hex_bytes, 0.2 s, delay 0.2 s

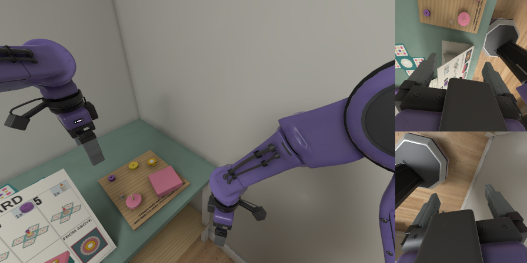R 75 563 269, 0 100 0, 25 0 97, 94. L -280 316 343, 0 100 0, 72 0 -70, 94. Base. Camera 649, 0 61 80, 100 0 0

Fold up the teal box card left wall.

80080080080080080000080080080080080080000080080094D
